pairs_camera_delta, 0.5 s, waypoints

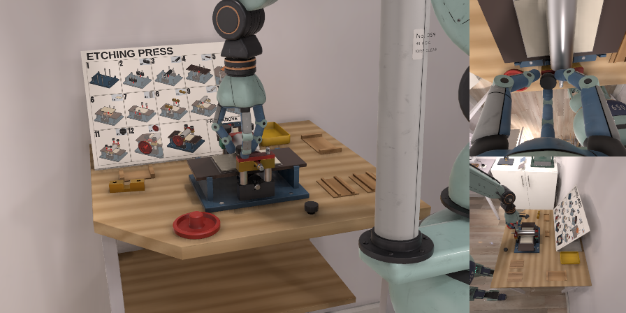R 16 -18 1029, 3 93 36, 94 10 -33, 28, tips 0 -23 147, 19 11 147, -19 11 147. Base. Camera 482, -2 -93 -36

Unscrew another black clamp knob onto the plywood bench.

rotation rx=-0.4 ry=-10.5 rz=-4.0 grip=-20 thumb thumb_x=+0 thumb_y=+8 thumb_z=-3 index index_x=-11 index_y=-7 index_z=-5 middle middle_x=+10 middle_y=-6 middle_z=-5 | base forward=+0 left=+0 turn_left=+0.0
